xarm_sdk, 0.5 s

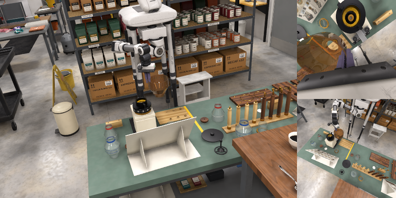R 689 -181 361, -1 1 -100, -45 -89 0, 4. Base. Camera 2299 -463 1117, -87 14 -48, 23 97 -12
arm.set_servo_cartesian([689.4, -180.9, 361.0, -179.9, 0.7, -26.8])
arm.set_gripper_position(27)
base.move(0.0, 0.0, 0.0)

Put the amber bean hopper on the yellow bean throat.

arm.set_servo_cartesian([711.0, -293.8, 401.8, -179.8, 0.6, -33.5])
arm.set_gripper_position(2)
